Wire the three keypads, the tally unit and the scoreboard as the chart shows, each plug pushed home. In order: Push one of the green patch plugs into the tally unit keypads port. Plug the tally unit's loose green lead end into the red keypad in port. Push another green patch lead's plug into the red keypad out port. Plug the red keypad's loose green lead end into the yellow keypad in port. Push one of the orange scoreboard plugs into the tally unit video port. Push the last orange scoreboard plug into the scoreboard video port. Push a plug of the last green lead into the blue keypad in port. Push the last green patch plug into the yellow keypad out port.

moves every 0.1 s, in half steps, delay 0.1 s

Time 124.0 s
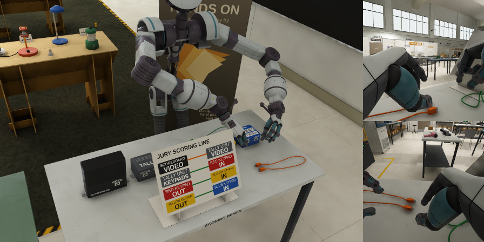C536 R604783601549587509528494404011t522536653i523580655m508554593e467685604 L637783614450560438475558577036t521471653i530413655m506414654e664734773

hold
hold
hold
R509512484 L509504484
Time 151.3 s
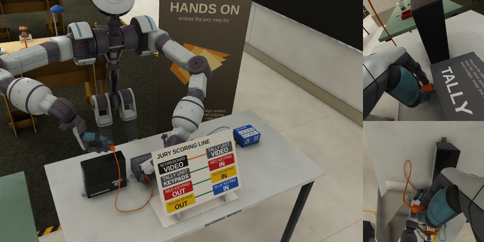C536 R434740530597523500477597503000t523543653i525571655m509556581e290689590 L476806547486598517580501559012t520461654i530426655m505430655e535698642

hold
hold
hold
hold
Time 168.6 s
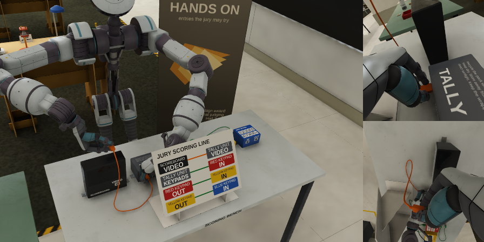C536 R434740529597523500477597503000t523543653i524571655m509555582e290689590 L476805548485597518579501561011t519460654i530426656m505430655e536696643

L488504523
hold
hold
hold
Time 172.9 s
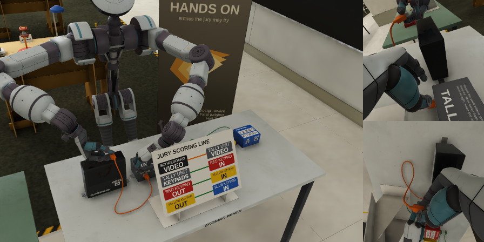C536 R434754531597522500478597503000t523543653i524572655m509555582e291692589 L472786549484597520579501561037t521471653i530414655m506413655e537684644

L445402507504498508500
L443402500504498508500
L445402488504498508500
L448408466504498508500
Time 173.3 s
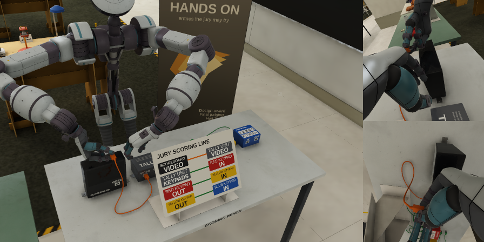C536 R435754530597522500478597503000t523543653i524572655m509555582e292692589 L459763549479596521578503562036t521471653i530414654m506414655e536671645

L456418443504498508500
L467438422504498508500
L478456408504498508500
L487474405504498508500
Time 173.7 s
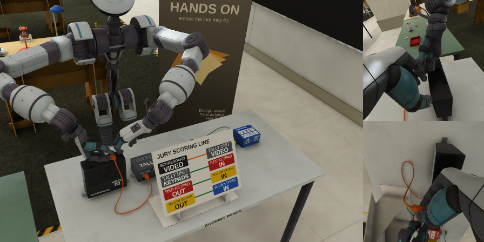C536 R434754531597522500478597503000t523543653i524572655m509555582e292692589 L451748538474594523577505563036t521471653i530414654m506414655e527666639

L492482411502496507500
L492494423502496507500
L487500437
L482514465
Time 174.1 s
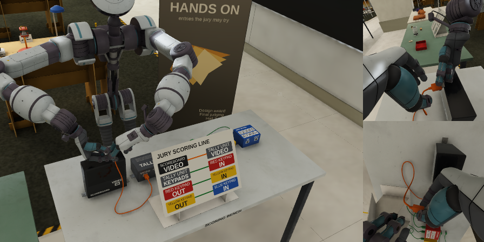C536 R435755530597522500478597503000t523543653i524572655m509555582e292692589 L448744521469592525576508565036t521471653i530414654m506414655e513675629

L480520489499500502500
L489516503
hold
hold
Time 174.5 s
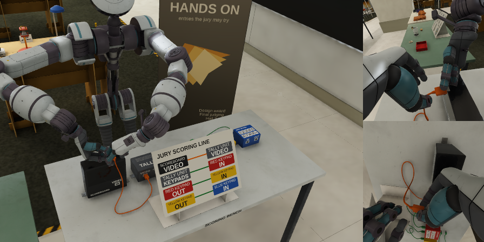C536 R434755530597522500478597503000t523543653i524572655m509555582e292692589 L445747518468591525576508565036t521471653i530414654m506414655e507680625

L500502500
hold
L498502499
R500500500
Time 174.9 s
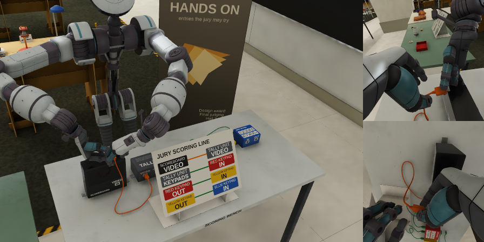C536 R434755530597522500478597503000t523543653i524572655m509555582e292692589 L445747518468591525576509565036t521471653i530414654m506414655e507680625

R500500500 L498500499
hold
hold
L492508512501498496500
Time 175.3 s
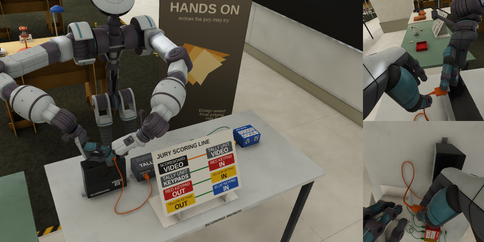C536 R434755530597522500478597503000t523543653i524572655m509555582e292692589 L445747518468591525576509565036t521471653i530414654m506414655e507680625

L485514525503496492500
L481520532503494492500
L484520530t500498500i500501500m500502500
L484520522501498498500t500495500i500504500m500505500
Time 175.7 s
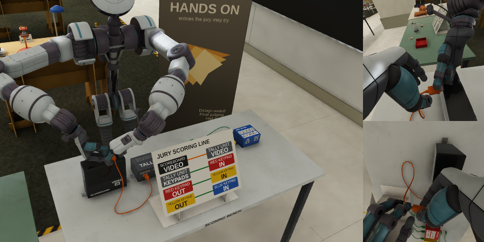C536 R434754530597522500478597503000t523543653i524572655m509555582e292692589 L442750522471592525574505567036t521471653i530414654m506414655e510676627

L489516515i500504500m500505500
L494508504t500496500i500504500m500505500
L499504502t500496500i500504500m500505500
Lt500496500i500504500m500505500
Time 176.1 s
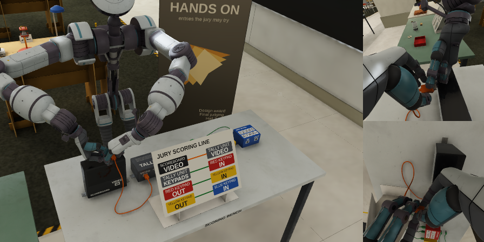C536 R434755530597522500478597503000t523543653i524572655m509555582e292692589 L440753525472592525574504567025t522465653i530418654m506420655e512675628

Lt500496500i500504500m500505500
L500500500t500496500i500505500m500505500
Lt500499500i500505500m500505500
Lt500501500i500505500m500502500
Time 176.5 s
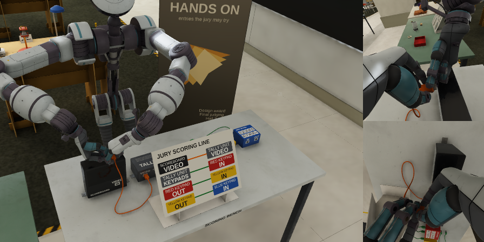C536 R434755530597522500478597503000t523543653i524572655m509555582e292692589 L440753525472592525574504567016t522462654i530424655m506426655e512675628

Lt500491497i500505498m500503498
Lt501481494i500510496m500506497
Lt502474492i500514495m501508497
Lm501508497
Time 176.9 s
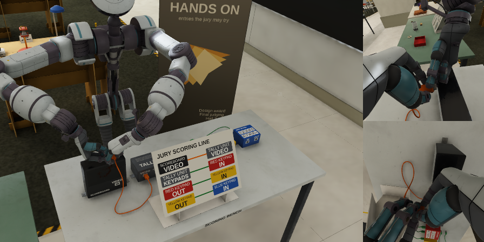C536 R434755530597522500478597503000t523543653i524572655m509555582e292692589 L440753525472592525574504567013t522461653i530426654m506428654e512675628

Li499514495
hold
hold
hold
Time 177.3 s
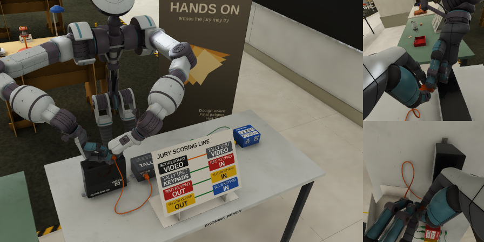C536 R434755530597522500478597503000t523543653i524572655m509555582e292692589 L440753525472592525574504567013t522460653i530425654m506428654e512675628

R500500500t499502499i500498499
Rt501500500i500499500
R497500501t500499500i500501500
R495498503t500499500
R477492507497496501500t500499500i500501500
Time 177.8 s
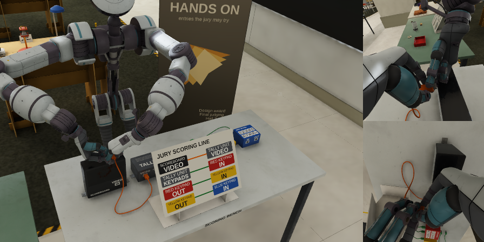C536 R434755530597522500478597503001t523543653i524572655m509555582e291692589 L440753525472592525574504567012t522460653i530425654m506428654e512675628

R457482509493494502500t500499500i500501500
R456472504484488503500t500495500i499505500
R473466497477482507500t499495500i499507500m500499505 L499500502499500497500
R495464490472478509500m500499506 L504502499494500492500
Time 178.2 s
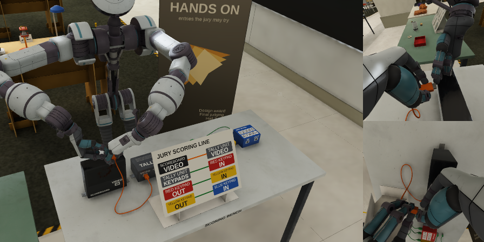C536 R428752532597524502476597497004t523540653i524575655m509555582e286692593 L440753525472592525574504567012t522460653i529425655m506428654e512675628

R507466485470476509500t499498500 L512504496490502486500
R512466483470476509500m500500503 L519510494486504478500
R509466484470476509500m500500503 L519522494484504473500
R509466484469476511500e514480490 L514548496483502475500
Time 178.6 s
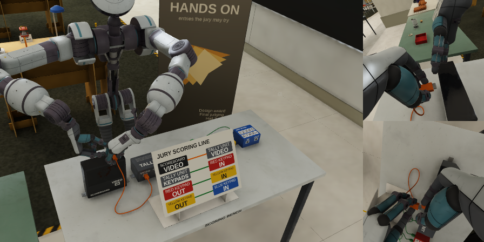C536 R428745530594531512473592473011t522536653i523581655m509554588e287690593 L443754524480596520575502566012t522460653i529425655m506428654e511671628

R509466486469476511500m500500503 L509576499485502480500
R511466485470476509500m500500503 L506600502492502487500
R509468484470476509500m500501502 L504608501
R510466482468476508500m499501502 L502608501e502574488
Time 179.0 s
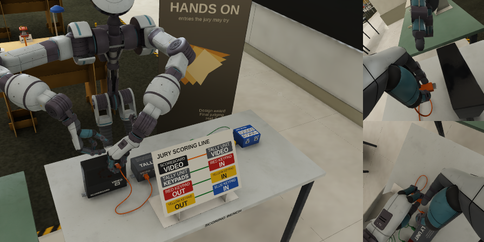C536 R429738527589541520473582450011t522536653i523581655m509553591e290686591 L445768524494599511576497565012t522460653i529425655m506428654e509671628

R511464485468476508500 L500600500e504584493
R513464487470476509500 L500594500501500503500e498584493
R510462489470478509500 L503580497503500503500
R508466488470478509500 L503572497507500504500
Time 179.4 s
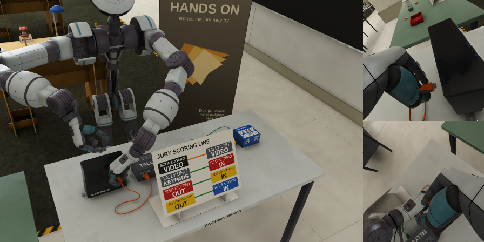C536 R431732524582552525479567429011t522536653i523581655m508554593e292684589 L446789524494599512576497565012t522460653i529425655m506428654e509687625

R509468486470476509500 L501566496509500505500
R511466485468476508500 L501552492509500505500e477570494
R511466487468476508500 L504542493509500505500e480566497
R510466489470476509500 L503526497e487544500
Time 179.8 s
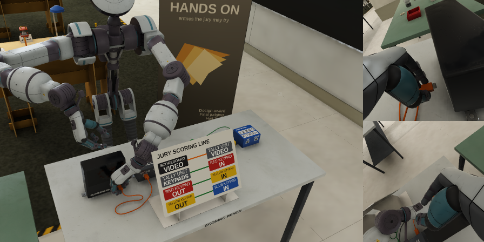C536 R432725521574563525488549414011t522536653i523581655m508554593e293682588 L446801523491598517576496565012t522460653i529425655m506428654e505701624

R510464489470476509500 Le496516501
R510464489470478509500 L500498500500500500500
R510468489470478509500
R510470489470476509500e505486497
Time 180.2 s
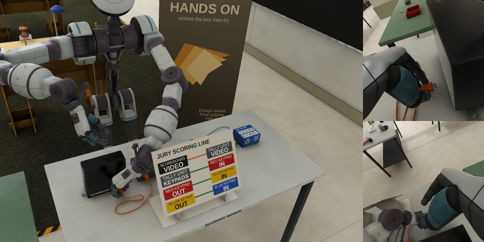C536 R434719519565573523501529404011t522536653i523581655m508554593e295680587 L447804522490597520576495564012t522460653i529425655m506428654e503707624

R511468487468476508500
R510466489468476508500
R509468491470478507500
R509468492472480508500
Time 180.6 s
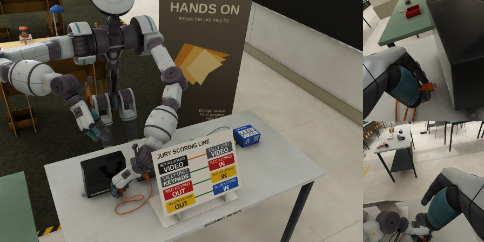C536 R436713516557581516516508402011t522536653i523581655m508554593e296678586 L447805522489597520576495564012t522460653i529425655m506428654e503707624

R507474492477482507500
R507478492479484506500
R505482491482486504500
R504484495486488504500
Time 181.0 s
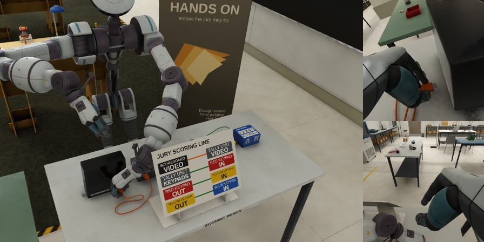C536 R437707514551586509529493404011t522536653i523581655m508554593e297677586 L447805522489597520576495564012t522460653i529425655m506428654e503707624

R503486497489490503500
R503492499493494502500
hold
hold
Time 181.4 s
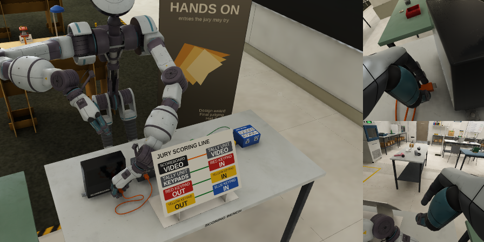C536 R438705513548588505536486408011t522536653i523581655m508554593e298676585 L447805522489597520576495564012t522460653i529425655m506428654e503707624

L498500506
L494502511499502502500
L494502513499502504500
L495502515499502504500
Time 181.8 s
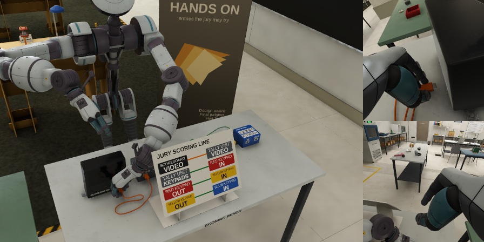C536 R438705513548588505536486408011t522536653i523581655m508554593e298676585 L446805523489597520577496564012t522460653i529425655m506428654e504706624

L497502514499502504500
L496502513499504504500
L493504515
L493502515
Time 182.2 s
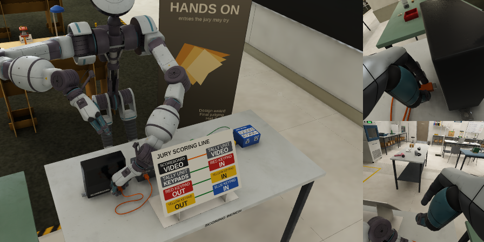C536 R438705513548588505536486408011t522536653i523581655m508554593e298676585 L445805526487597519578498563012t522460653i529425655m506428654e507707626

L494500511
L495500509
L496500507
L498500506
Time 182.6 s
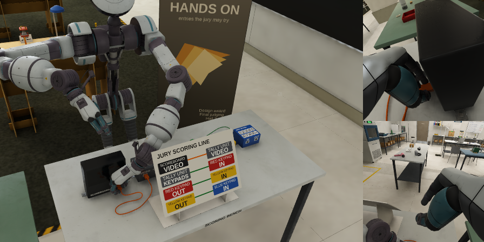C536 R438705513548588505536486408011t522536653i523581655m508554593e298676585 L444805528487597519578498562012t522460653i529425655m506428654e509706626

L496500507
L495500509
L493500508
hold
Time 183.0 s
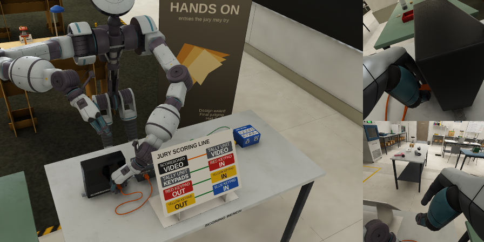C536 R438705513548588505536486408011t522536653i523581655m508554593e298676585 L444805529487597519578499563012t522459653i529425655m506428654e510705627

hold
L493500508
L494500513
L493502515
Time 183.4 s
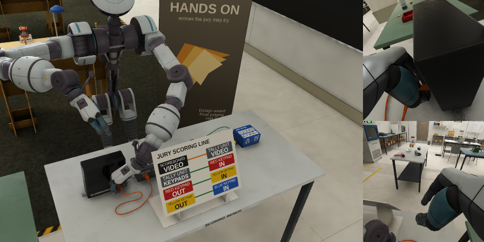C536 R438705513548588505536486408011t522536653i523581655m508554593e298676585 L444805530487597519578499563012t522459653i529425655m506428654e510705627

L491502514
L491502516
L490502518
L491502516
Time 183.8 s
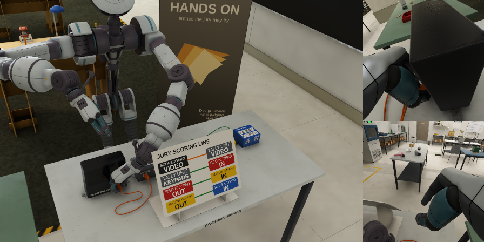C536 R438705512548588505536486408011t522536653i523581655m508554593e298676585 L443805531487597519578499563012t521459653i529424655m506428655e511704627

L491502516
hold
L492502516
L492502516
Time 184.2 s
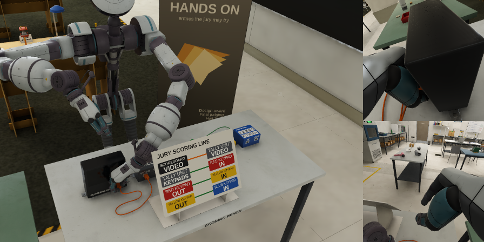C536 R438705512548588505536486408011t522536653i523581655m508554593e298676585 L443805531487597518578499563012t520458653i529424655m506426655e512704628

hold
hold
L495502509t504481494i500515495m500509496
L499502502t503483495i500513496m500508497
L500502500t503490497i500508497m500503498
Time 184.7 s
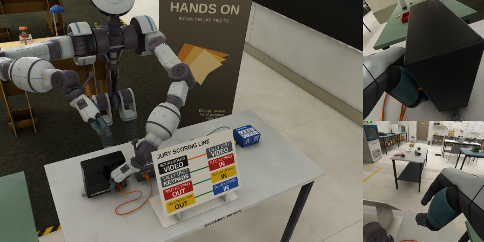C536 R438705512548588505536486408011t522536653i523581655m508554593e298676585 L443805531487597518578499563012t520458653i529424655m506426655e512704628

L502502501t502502499i501498499m501494499
Lt501511501i501491500m501488500
L500498500t501512501i500491500m500488500
L501474496t500510501i500493500
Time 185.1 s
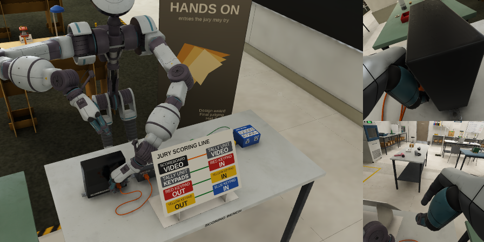C536 R437705513548588505536486408011t522536653i523581655m508554593e298676585 L443806531487597519578499562021t521462652i530420654m506420654e511705627

L503444492t500504500m500498500
L504416493t500501500
L504404495i500501500
L504394493i500501500
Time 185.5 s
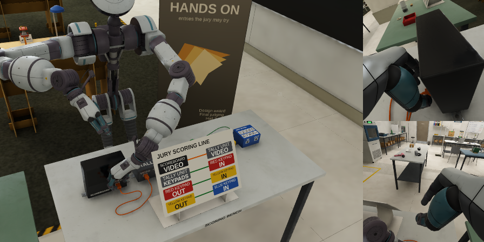C536 R438705513548588505536486408011t522536653i523581655m508554593e298676585 L443798530487597519578499562037t521471653i530413654m506413654e513698627

L505388491
L504386493499500502500
L503386497t500498500m500502500
L503388505492500506500t500499500i500499500m500501500
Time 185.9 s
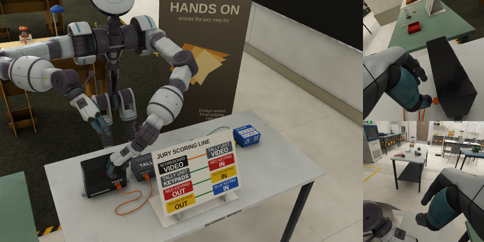C536 R438705513548588505536486408011t522536653i523581655m508554593e298676585 L444774529486597518578499562036t521471653i530414654m506414654e515684629

L503396516484498511500t501495499i500502500m500501500
L504424531477498520500t500499500i500500501m500501500
L503452541471498524500m499500500
L504470546468496525500t500497500i500502500m500502500
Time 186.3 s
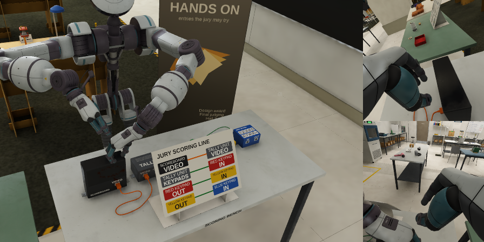C536 R437705513548588505536486408011t522536653i523581655m508554593e298676585 L444755530482598511577508563032t522468653i530415654m506415654e525673636

L503474543466496525500t500499500m500501500
L501476542468494525500t500497500i500504499
L498480544468492525500t500501500i500501500
L497482546469490523500
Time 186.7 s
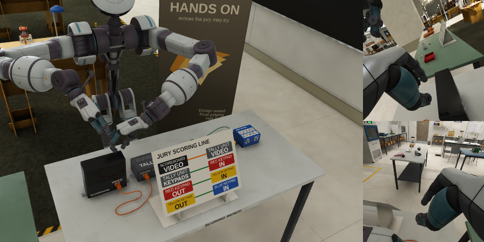C536 R438705513548588505536486408011t522536653i523581655m508554593e298676585 L444748538466593489573534560029t522466653i530416655m506416654e543680650

L497486546469486523500
R500500500 L498492544471484524500
R499502502 L498496544473480525500
R495512509 L497498541473478523500
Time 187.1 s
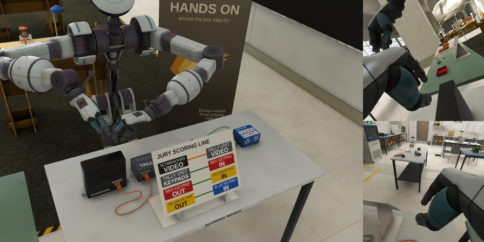C536 R438705513548588505536486408011t522536653i523581655m508554593e298676585 L443743547453580464558559555030t521467653i530417655m506416654e555693664

R489522520500498500500 L495500540476476522500
R482532528502496501500 L493504540478474520500
R480536534502494501500e473508516 L494504538478472520500e509582543
R478542539502492501500 L494508538481470519500e503576537
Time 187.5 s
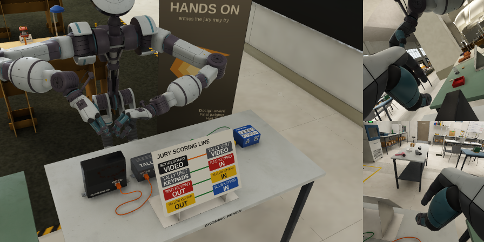C536 R436709516548588506537486408011t522536653i523581655m508554593e295678587 L442742554450566444540575552030t521467653i530417655m506416654e561709675

R477548545504492501500 L494512538483468520500e497574528
R476550547504492501500 L492512537485466518500e490570518
R474552546504492501500 L490516537488466517500e484570509
R474552546504492499500 L489516534490464518500e476570503
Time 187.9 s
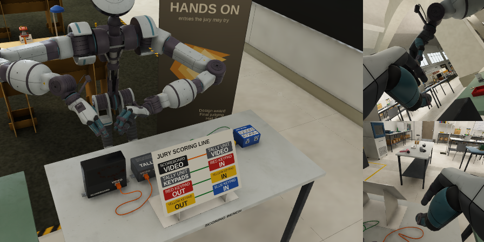C536 R431718525547588510541488410011t522536653i523581655m508554593e289681592 L442742561456552426518585549030t521467653i530417655m506416654e561722681

R473552548504492499500 L487516534492462516500
R475552549504494501500 L487518534495462515500
R475554549504492501500 L487522534497462516500
R476550547504492501500 L489520532497462516500e449584483
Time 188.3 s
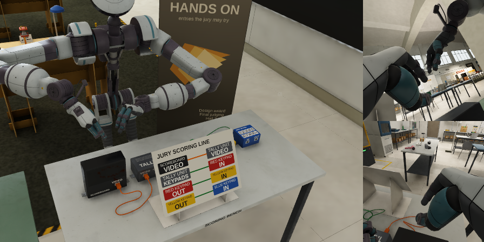C536 R426728535546588514546490412011t522536653i523581655m508554593e282685597 L440744568471543415496588546030t521467653i530417655m506416654e556736681

R477550545502492501500 L488520530497460516500e440582478
R477548543502494501500 L488520530499460515500e432580475
R476544540504494499500 L486520529502460513500e425582477
R478542539504494499500 L486520529502462513500e422580476
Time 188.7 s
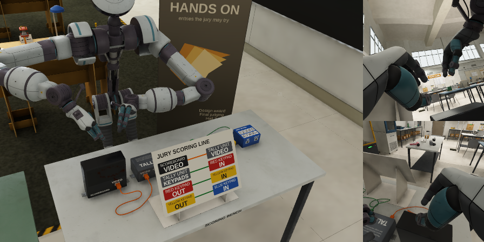C536 R422738544545588517550491414011t522536653i523581655m508554593e277688603 L440747574489540409475588541030t522467653i530417655m506416654e545751678

R482538536502494501500 L487520525502462513500e419576477
R485534533502494501500 L490518524502464513500e420568480
R487530527502494501500 L489516522503468511500
R485530525 L490516518503472509500e427564499
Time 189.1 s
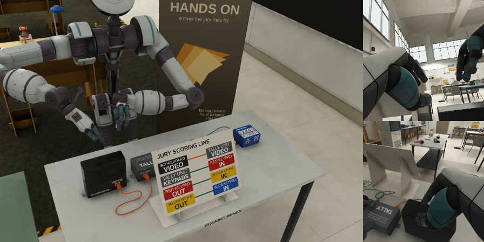C536 R418746552544587520554492416011t522536653i523581655m508554593e273690607 L439750579508541409457584534030t522467653i530417655m506416654e531766675

R488526523502496501500 L491514514502478507500e428568514
R489520520 L494510511503482505500e438560522
R492516516502498501500 L495506509501486504500e452544518
R497510509 Le472524509
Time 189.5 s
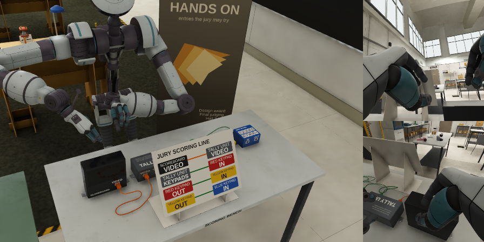C536 R415751557543587523556494417011t522536653i523581655m508554593e270691610 L438753583520544412448581528030t522467653i530417655m506416654e518778677

hold
R500502500
hold
hold
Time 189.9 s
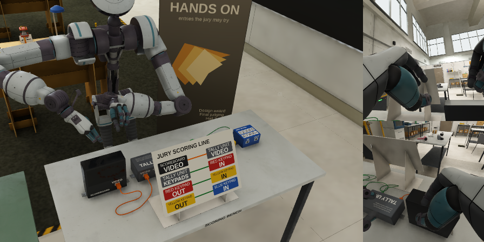C536 R415752558543587523556494417011t522536653i523581655m508554593e270692610 L438753583522544413446580526030t522467653i530417655m506416654e514781678

B500501500
B500503500
B499505500
B499508500
